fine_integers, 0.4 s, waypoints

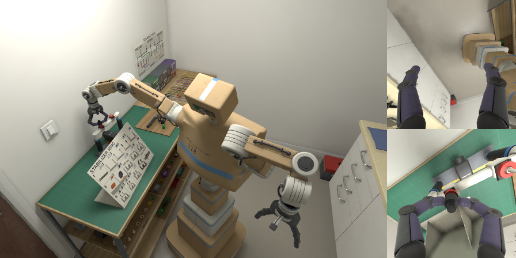R 269 -729 218, 0 0 -100, -99 15 0, 20, tips 0 -19 129, 0 18 130. L 223 454 385, 0 0 -100, 0 -100 0, 126, tips 0 75 146, 0 -74 147. Base. Camera 702 500 1164, -56 -52 -65, -68 73 1
26940,-72943,21799,20416,-23861,-39,2041,0,-1899,12909,0,1802,12982,22251,45366,38475,-31412,3,26,12610,0,7454,14603,0,-7407,14654,0,0,0

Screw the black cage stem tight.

27010,-72942,21911,6714,-30708,-60,571,0,-1321,12726,0,910,12605,22280,45407,38442,-31425,-1,11,12610,0,7453,14603,0,-7407,14654,40,-15,1
